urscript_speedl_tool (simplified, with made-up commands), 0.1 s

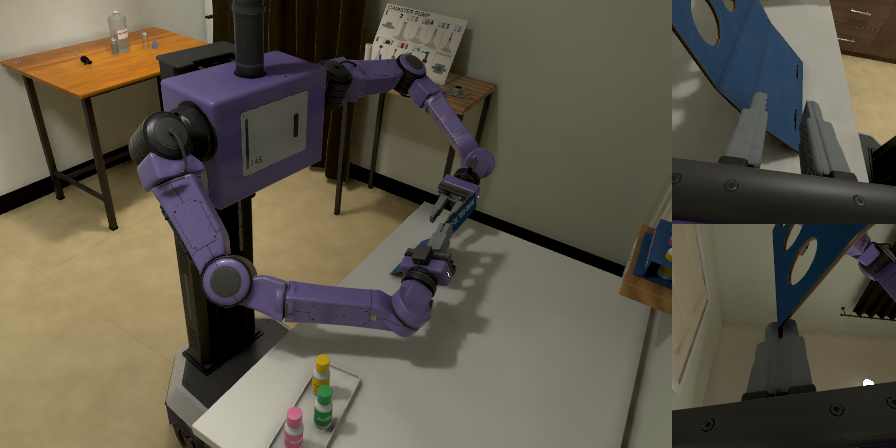R 272 616 874, 44 -32 84, -77 34 54, 2. L 314 711 1061, -52 39 -76, -82 0 57, 30. Base. Camera 792, 4 57 82, 100 -7 0

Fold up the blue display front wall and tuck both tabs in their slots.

right: speedl(in_tool([0.002, 0.007, -0.003, -0.06, -0.01, -0.18]), a=5)
right: rq_move(255)
left: speedl(in_tool([-0.018, 0.000, 0.031, 0.00, 0.00, 0.00]), a=5)
left: rq_move(172)
set_base([0.000, 0.000, 0.00])
